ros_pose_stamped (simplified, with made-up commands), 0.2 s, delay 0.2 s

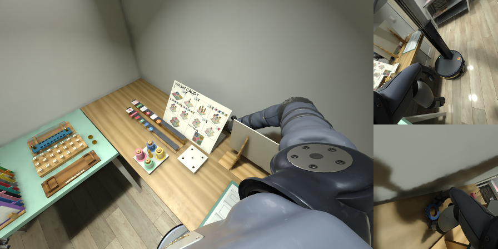R 324 -579 17, -6 10 -99, -56 -83 -5, 45, tips 15 17 124, 24 77 126, 6 78 125, -10 40 66, -21 39 59. L 413 490 154, 0 0 -100, 67 74 0, 53, tips 15 -13 125, 24 -81 126, 6 -81 125, -10 -40 66, -22 -39 60. Base. Head -32 50. Camera 115 -40 798, 54 -34 -77, -53 -85 0
right_pose: {position: {x: 0.3241, y: -0.5793, z: 0.0175}, orientation: {x: -0.955, y: 0.292, z: 0.043, w: 0.037}}
right_gripper: {position: 0.0453}
right_thumb: {thumb_x: 0.0152, thumb_y: 0.0172, thumb_z: 0.1241}
right_index: {index_x: 0.0238, index_y: 0.0771, index_z: 0.1258}
right_middle: {middle_x: 0.0058, middle_y: 0.0778, middle_z: 0.1247}
right_ring: {ring_x: -0.0100, ring_y: 0.0399, ring_z: 0.0662}
right_little: {little_x: -0.0209, little_y: 0.0387, little_z: 0.0595}
left_pose: {position: {x: 0.4133, y: 0.4896, z: 0.1537}, orientation: {x: 0.360, y: 0.933, z: 0.000, w: 0.000}}
left_gripper: {position: 0.0530}
left_thumb: {thumb_x: 0.0150, thumb_y: -0.0128, thumb_z: 0.1246}
left_index: {index_x: 0.0236, index_y: -0.0807, index_z: 0.1256}
left_middle: {middle_x: 0.0064, middle_y: -0.0808, middle_z: 0.1253}
left_ring: {ring_x: -0.0102, ring_y: -0.0401, ring_z: 0.0659}
left_little: {little_x: -0.0217, little_y: -0.0387, little_z: 0.0598}
base: {forward: 0.0000, left: 0.0000, turn_left: 0.000}
head: {pan: -0.560, tilt: 0.872}

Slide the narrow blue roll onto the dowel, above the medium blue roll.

right_pose: {position: {x: 0.3242, y: -0.5793, z: 0.0160}, orientation: {x: -0.955, y: 0.291, z: 0.044, w: 0.039}}
right_gripper: {position: 0.0384}
right_thumb: {thumb_x: 0.0152, thumb_y: 0.0199, thumb_z: 0.1242}
right_index: {index_x: 0.0238, index_y: 0.0721, index_z: 0.1248}
right_middle: {middle_x: 0.0068, middle_y: 0.0741, middle_z: 0.1247}
right_ring: {ring_x: -0.0101, ring_y: 0.0400, ring_z: 0.0668}
right_little: {little_x: -0.0211, little_y: 0.0393, little_z: 0.0592}
left_pose: {position: {x: 0.4137, y: 0.4893, z: 0.1536}, orientation: {x: 0.360, y: 0.933, z: 0.001, w: 0.000}}
left_gripper: {position: 0.0528}
left_thumb: {thumb_x: 0.0152, thumb_y: -0.0126, thumb_z: 0.1246}
left_index: {index_x: 0.0240, index_y: -0.0810, index_z: 0.1256}
left_middle: {middle_x: 0.0064, middle_y: -0.0808, middle_z: 0.1252}
left_ring: {ring_x: -0.0103, ring_y: -0.0400, ring_z: 0.0659}
left_little: {little_x: -0.0216, little_y: -0.0390, little_z: 0.0591}
